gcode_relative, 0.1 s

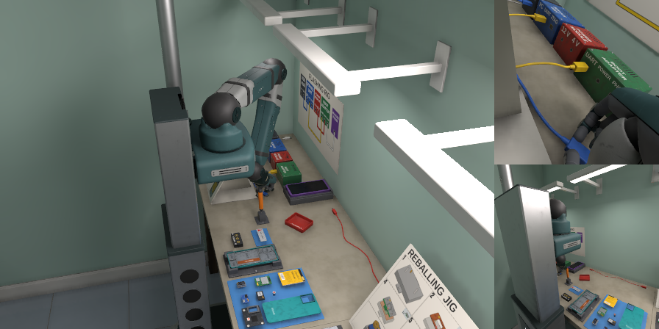R 255 252 -3, -11 18 -98, 85 53 1, 4, tips 18 32 107, 19 59 108, 6 44 67. Base. Camera -139 -1260 1095, 18 83 -52, 97 -23 -3

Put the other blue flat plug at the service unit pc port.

G91 G1 X0.7 Y-2.0 Z0.1 A-3.3 B-2.9 C6.4 S0.0
M100 (middle) 0.0 0.0 -1.4
